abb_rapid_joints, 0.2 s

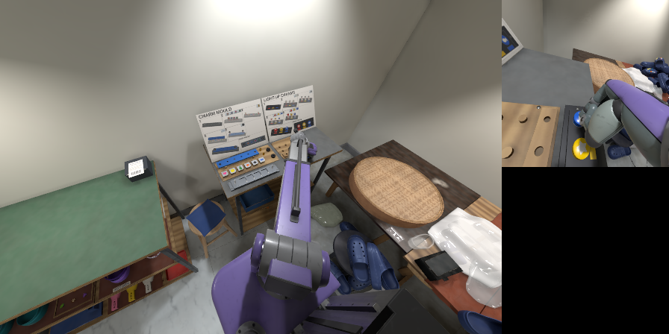R joints 46 80 127 144 56 -88, 481 -568 47, 29 -15 -95, -47 -88 0, 0, tips 21 45 80, 18 50 119, 6 36 87, -9 31 78, -20 32 71. Torso joints 659. Base. Head -31 50. Camera 21 129 814, 54 -33 -77, -52 -85 0
MoveAbsJ [46.3,79.9,126.6,143.7,55.7,-87.7], vmax, fine, tool0;
g_MoveTo 0.0;
Set_thumb [21.5,45.0,79.8];
Set_index [17.8,49.8,119.3];
Set_middle [5.9,36.2,87.0];
Set_ring [-8.9,31.4,78.0];
Set_little [-19.9,32.0,71.2];
Set_torso [659.0];
Set_base [0.0,0.0,0.0];
Set_head [-31.5,50.3];

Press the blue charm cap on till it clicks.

MoveAbsJ [46.4,79.5,126.8,143.6,55.4,-87.5], vmax, fine, tool0;
Set_thumb [21.4,44.9,80.0];
Set_index [17.9,49.8,118.9];
Set_middle [5.9,36.0,87.1];
Set_ring [-9.1,31.2,78.3];
Set_little [-19.9,32.3,71.6];
